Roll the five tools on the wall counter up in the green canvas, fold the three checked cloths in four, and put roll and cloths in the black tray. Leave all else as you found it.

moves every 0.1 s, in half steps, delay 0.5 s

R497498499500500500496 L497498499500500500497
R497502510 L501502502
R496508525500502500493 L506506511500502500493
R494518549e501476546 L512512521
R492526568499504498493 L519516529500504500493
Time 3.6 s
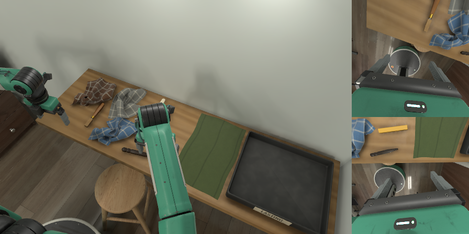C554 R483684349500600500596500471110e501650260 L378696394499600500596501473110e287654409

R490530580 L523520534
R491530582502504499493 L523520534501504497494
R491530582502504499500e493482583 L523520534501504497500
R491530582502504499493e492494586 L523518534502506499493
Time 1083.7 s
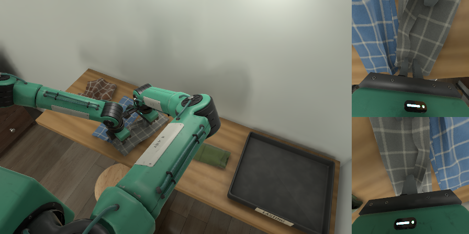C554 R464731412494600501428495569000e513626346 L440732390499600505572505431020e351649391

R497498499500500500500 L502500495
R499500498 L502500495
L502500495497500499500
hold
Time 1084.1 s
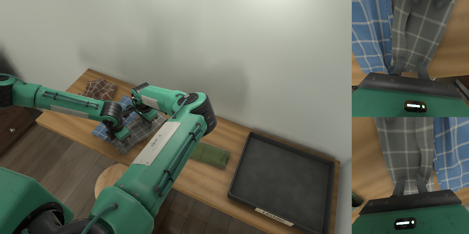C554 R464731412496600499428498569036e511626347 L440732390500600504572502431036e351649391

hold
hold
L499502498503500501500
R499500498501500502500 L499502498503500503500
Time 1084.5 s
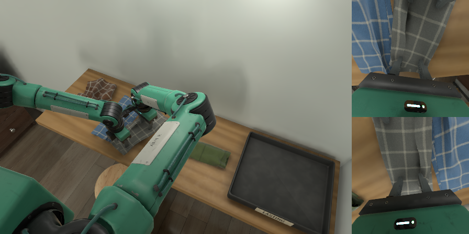C554 R464731412496600499428498569044e511626347 L441732389501600504572502431044e351650390

L499502498503500503500
R499500498503500501500 L499502498503500503500
R499500498503500501500
hold
hold
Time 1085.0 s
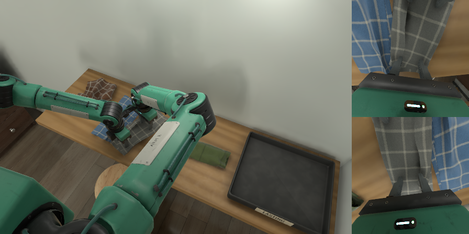C554 R464731412496600499428498569044e511626347 L441732389500600504572503431044e352650390

R499502498499500498500 L499504498499500498500
hold
R499502498497500499500 L499502498499500498500
R500500500498500501508
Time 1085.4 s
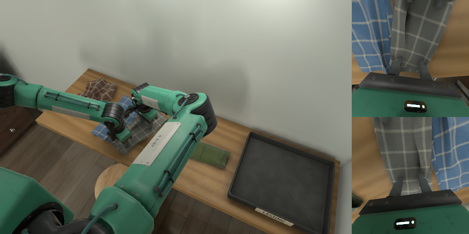C554 R463731412495600500428496569044e511626347 L441732389499600505572505431044e353649390

R496500501500500500500
R494502502500500500508
R493500505
R491500505499500498509
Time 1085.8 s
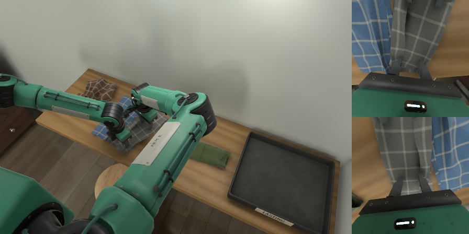C554 R463731412496600500428497569044e511626347 L441732389500600505572504431044e352650390

R491502505
R493502505500500500508
R493500505
R491500505500500500508
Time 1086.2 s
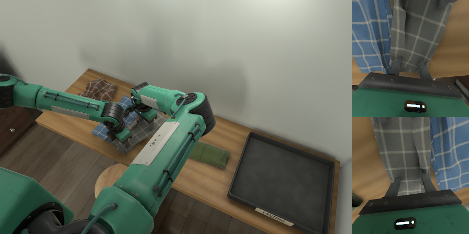C554 R463731413496600499428498569059e510627348 L441732389500600505572503431044e352650390

R491502505
R493502505499500498500
R494500502
hold
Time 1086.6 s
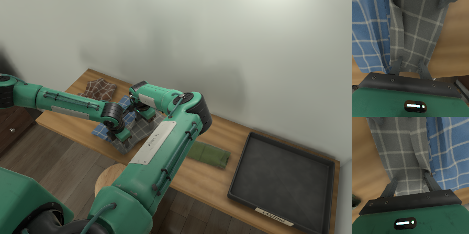C554 R462731414496600499428498569076e508627349 L441732389500600505572503431044e352650390

hold
hold
hold
R499486498 L499492498
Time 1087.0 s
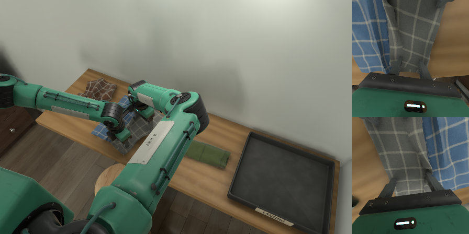C554 R460731416497600499428499569084e506628349 L441732389500600505572503431044e352650390

R499470498500500500497 L499480498
R500460500 L499470498500500500497
R502462499500500500482 L499468496500500500494e499482509
R510474499501500497500 L499476492498500501500
R523488500504500494483 L502486487496500499497
R541498503504500494500 L506492481496500499500
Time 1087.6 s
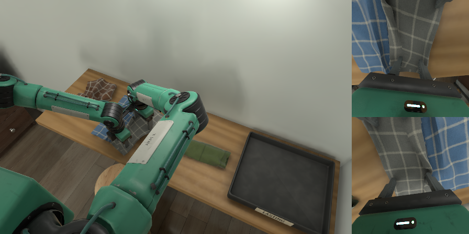C554 R460730416497600498428499569084e506627349 L441731389500600505572503431044e352649390

R554500504504500494486 L508494474496498499496
R561498506504500494500 L508496470496498499500
R559498505504500494494 L508498470
R549498502 L506498475498500501500
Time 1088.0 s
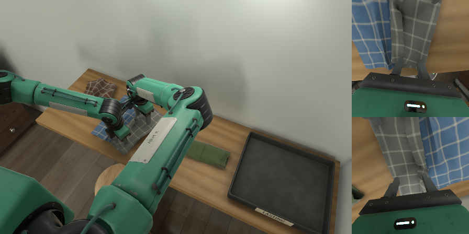C554 R461723416497600499428499569063e509622349 L441726388500600504572503431038e351646392

R534498501501500497500 L504498482498500501500
R519498500 L502498489
hold
hold
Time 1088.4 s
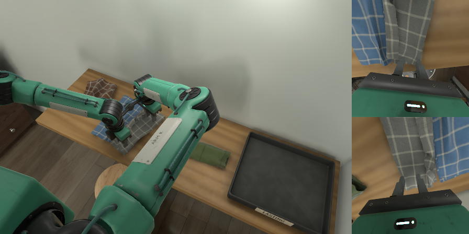C554 R471723417502600502428500569032e513621347 L443725384500600501573500432031e352647391

R497496499
hold
hold
L497498499
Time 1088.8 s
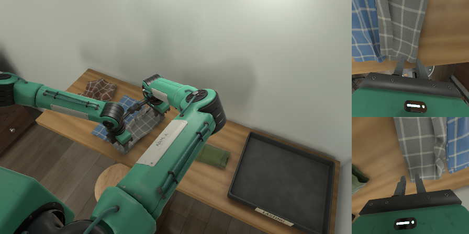C554 R479724418504600503428500569026e516621345 L444725380500600499573500432031e354648391

hold
hold
L498498501
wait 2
R499504498 L499502498
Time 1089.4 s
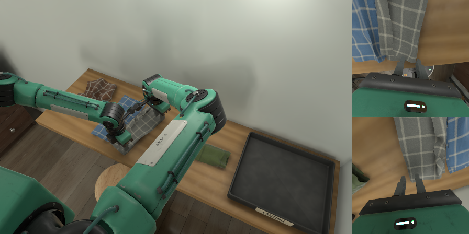C554 R479723418504600503428500569026e516621345 L444725380500600499573500432031e354648391

R499508498 L499508498
R499514498 L497514499
R499518498 L497518499
R497520499 L497518499
R497518499 L499518498
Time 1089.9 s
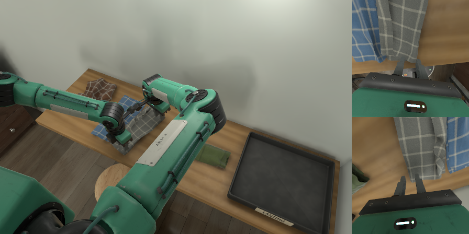C554 R479723418504600503428500569026e516621345 L444725380500600499573500432031e353648391

R499516498 L497516499
R499514498 L497514499
R499510498 L497510499
R497506499 L499508498
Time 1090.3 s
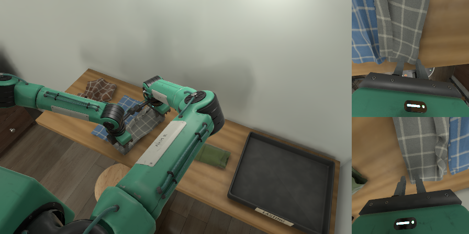C554 R479726418504600503428500569026e515623345 L443728380500600499573500432031e353650390

R499504498 L499504498500500500497
R499502498
hold
hold
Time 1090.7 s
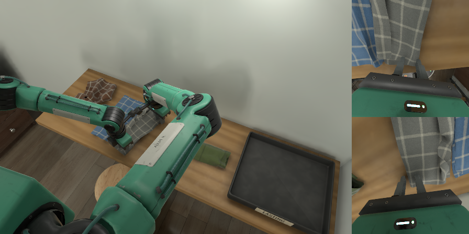C554 R479730419504600503428500569026e514626346 L443731381500600499573500432031e354652389

hold
hold
R501502496500500500495 L501502497499498498495
R502502495500500500490 L504502494499498498490
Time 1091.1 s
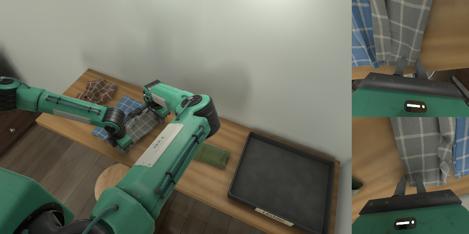C554 R479731419503600504428500569026e513626346 L443732380500600500573500432028e354652389

R506502492 L506502492
R506502492499500498492 L506502492500500500492e511496500
R507502491499500498492 L506502492
R506502492500500500495 L506502492500500500494
R506502492 L504502492500500500494
R506502494 L504502492
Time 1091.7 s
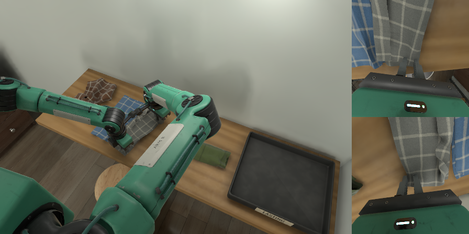C554 R479731418503600504428500569016e514626346 L444732380500600500574499432019e354652389

R504502494499500498500
hold
hold
hold
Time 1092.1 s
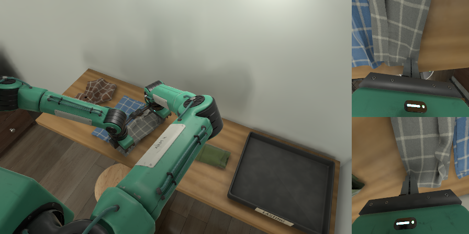C554 R480731417503600504428500569002e515626345 L445732379500600500574500432001e356651389

hold
L499488498500500500508
L497476499500500500515
L496466506
L488464513500500500506
L475468526
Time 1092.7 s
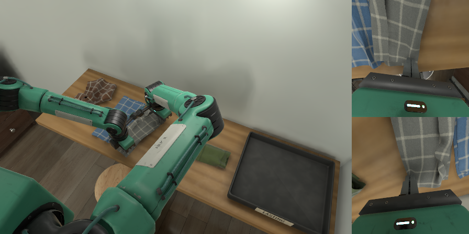C554 R481731417504600504428500569002e515626345 L445732378500600500573500432001e356652389

L465476538498500501504
L460486544
L460492544
L462498537
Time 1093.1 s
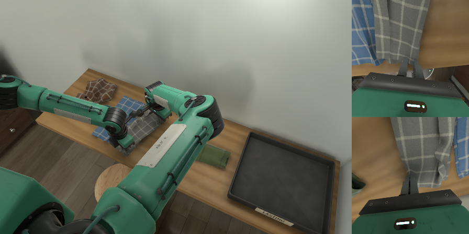C554 R481731417504600504428500569002e515626345 L445728379500600500573500432016e355650390

L468504528e472490504
L475506519
L484506514502500499500
L492502507
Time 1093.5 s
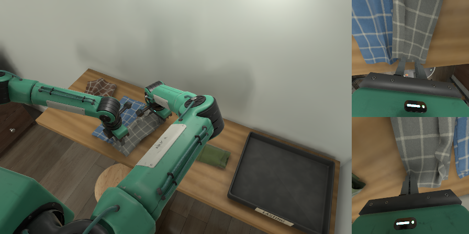C554 R481731417504600504428500569002e515626345 L438723387500600499573499432026e346646392

hold
hold
hold
hold
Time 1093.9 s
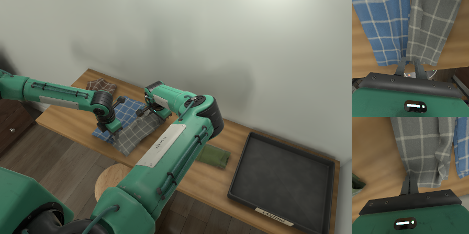C554 R481731417504600504428500569002e515626345 L432724393500600499573499432026e342644393

L499506498
L499512498
L501514497
L501514497
L499514498
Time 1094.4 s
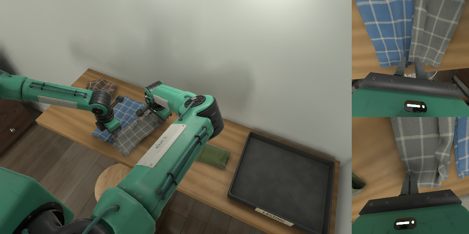C554 R481731417504600504428500569002e515626345 L431724394500600500573499432026e341644393

L499514498
hold
L499502498
hold
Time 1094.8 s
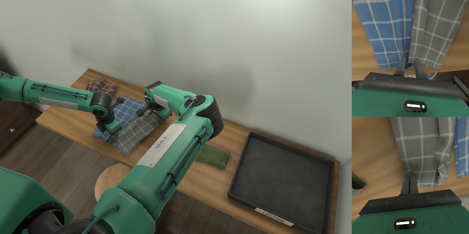C554 R481731417504600504428500569002e515626345 L431727394500600500573499432026e341646392

hold
hold
L501500497
L501502496
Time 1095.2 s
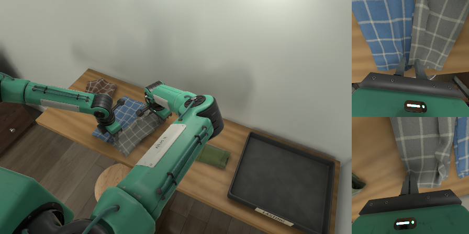C554 R481731417504600504428500569002e515626345 L431729394500600500573500432026e342647392

L502504495
L502504495
L502504495
hold
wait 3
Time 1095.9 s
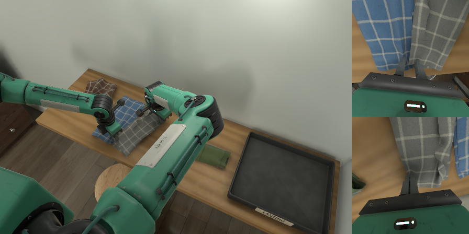C554 R481731417504600504428500569002e515626345 L431730394500600500573500432026e342647392

L500500500500500500495
L498500501500500500490
L496498501
L496498501500500500492
L496498501500500500492
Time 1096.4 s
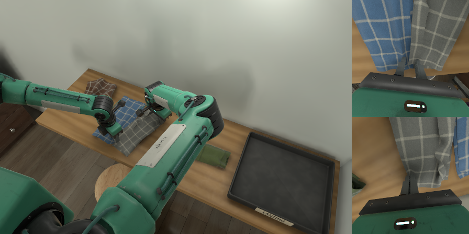C554 R481731417504600504428500569002e515626345 L432730393500600500573500432026e342648391

L496500501500500500495
L496498501
L496498501
hold
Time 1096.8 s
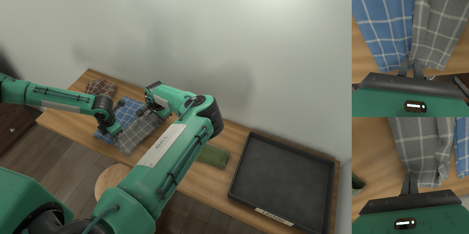C554 R481731417504600504428500569002e515626345 L431730394500600499573500432007e342648391

hold
hold
hold
hold
